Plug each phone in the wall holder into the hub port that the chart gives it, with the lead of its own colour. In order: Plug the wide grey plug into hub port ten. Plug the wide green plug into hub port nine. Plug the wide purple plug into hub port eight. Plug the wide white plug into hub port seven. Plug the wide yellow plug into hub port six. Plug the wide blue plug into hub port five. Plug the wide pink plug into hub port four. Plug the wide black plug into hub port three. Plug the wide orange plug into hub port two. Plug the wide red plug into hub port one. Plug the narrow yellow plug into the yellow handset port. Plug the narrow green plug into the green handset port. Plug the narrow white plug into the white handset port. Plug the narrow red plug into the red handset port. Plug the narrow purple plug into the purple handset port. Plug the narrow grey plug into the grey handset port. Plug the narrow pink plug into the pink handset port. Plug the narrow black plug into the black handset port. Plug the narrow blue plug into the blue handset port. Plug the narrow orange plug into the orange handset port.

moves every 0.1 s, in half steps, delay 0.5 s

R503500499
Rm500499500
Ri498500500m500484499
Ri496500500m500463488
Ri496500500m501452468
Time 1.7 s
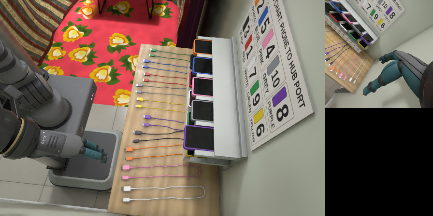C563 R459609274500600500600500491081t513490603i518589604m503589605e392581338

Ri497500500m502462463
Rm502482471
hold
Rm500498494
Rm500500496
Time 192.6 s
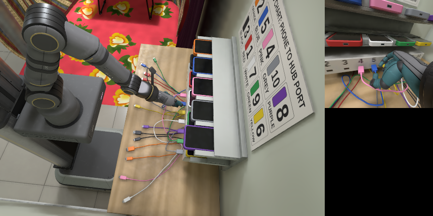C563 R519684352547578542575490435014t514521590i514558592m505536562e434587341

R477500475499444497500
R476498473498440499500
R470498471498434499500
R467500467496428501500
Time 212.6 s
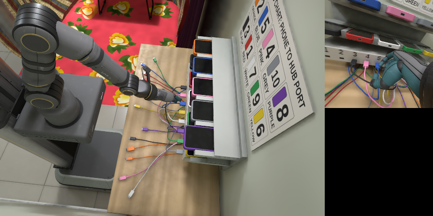C563 R516683355535585541588486455014t514520591i514558591m505536562e431585339

R484494484494440500500
R481494483492434499500
R479494482492428499500
R475494481490422499500
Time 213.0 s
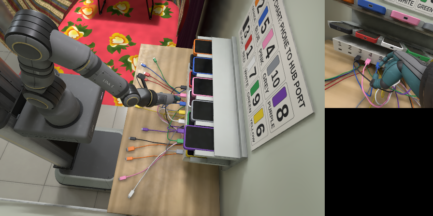C563 R513682352523586546597484480014t514520591i514558591m505536562e430585333

R474494476489420501500
R471494475487420500500
R472496471487420500500
R469500468488420498500
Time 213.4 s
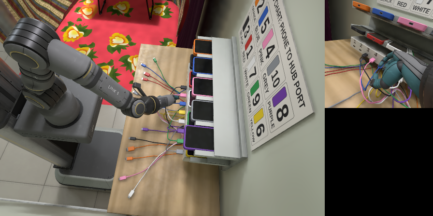C563 R510681350508588548597483515014t514520591i514558591m505536562e431586328

R467502461487420495500
R463506453487420494500
R459512441487420494500
R452520424487420494500
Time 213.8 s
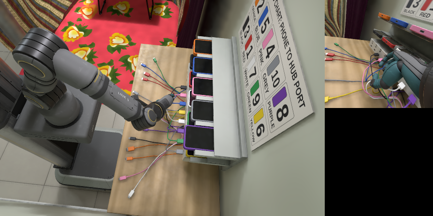C563 R505680347488590541581485556014t514520591i514558591m505536562e435589324

R445530407488422492500
R438540390490428492500
R436552379492436493500
R440562380496454494500
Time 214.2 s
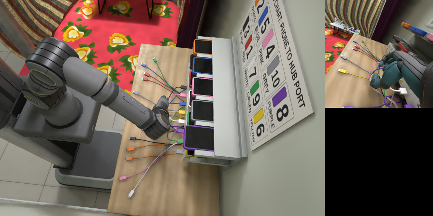C563 R499681340476594526547489587014t514520591i514558591m505536562e441592322

R446572393497472497500e531536479
R460572421e535536491
R473566450498494499500e535534504
R486544474e522524503
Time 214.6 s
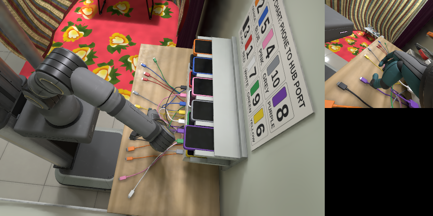C563 R489686324472596508506494600014t514520591i514558591m505536562e445597318

hold
hold
hold
hold
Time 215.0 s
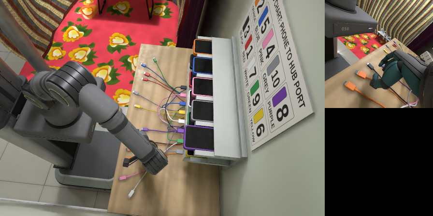C563 R480698307473596502490495599014t514520591i514558591m505536562e449602314

hold
hold
hold
R488510504500494500500t500501500e505500510
R478520507500490500500t500504499i500496499e511502517
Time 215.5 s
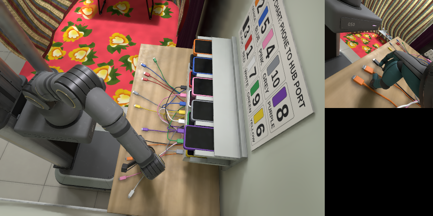C563 R479702305473596501489496599014t514520591i514558591m505536562e452605314

R476530509500488500500t500502500i500498500
R484536505t500503499i500497499
R491534501t501506498i501494498m500500498
R496526501500498500500t500499500i500499500m500501500
Rt500503499i500496499m500500499
R500506500t500498501i500502502m500500502
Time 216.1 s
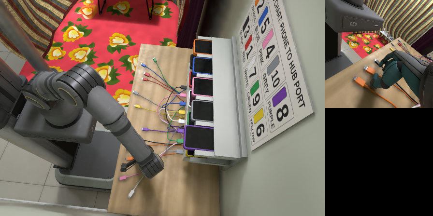C563 R477704306473596500486496599012t514522590i514557591m505536562e453605315

R499502502t500499501
R499502504t500498501i499503501
R498502506
R498502506t500499501
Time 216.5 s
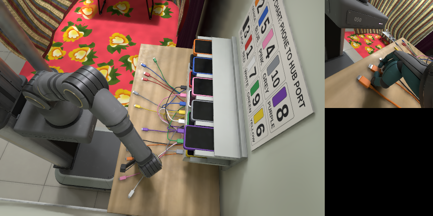C563 R475709306473596500483496598007t514525589i515553590m506537561e455608315

R498502506i500499500
R498502506i500499500
R498504506
hold
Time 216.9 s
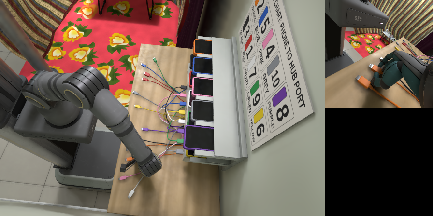C563 R475709307474596500483496598009t514524590i515555592m506536563e455608315

R499506502
hold
hold
Rt500503501i500497500
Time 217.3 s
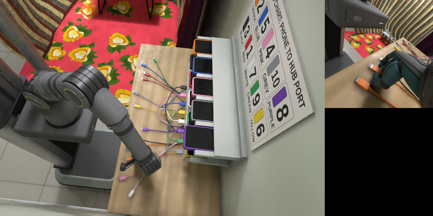C563 R475709307474596499483496598010t514523590i514555592m506536563e455608316

Rt500505500i501495500
hold
Ri501495500
Rt499501500i500498499m500500499
Rt500505498i501494496m500500498
Rt501510496i502491494m500500497
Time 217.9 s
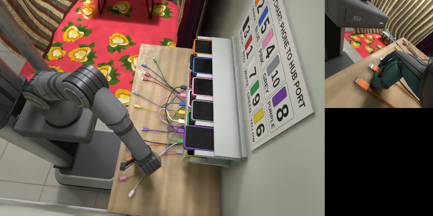C563 R475709308474596499483496598009t515523590i515554592m506536563e455607316

Rt501511496i502490495
Rt501512496i502489495m500500497
R498500499m500500497
R498498499i501489494
R498494499m500500497
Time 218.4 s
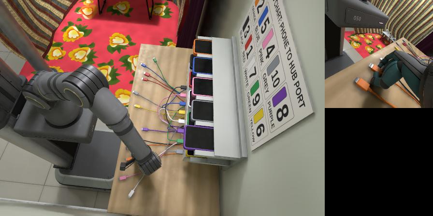C563 R475710308474596499483496598006t515525590i515551592m506536562e455608316

R500488500
R500482500t501508497i502492496m500500497
R500476500t500505498i501495498
R500474500m500500498
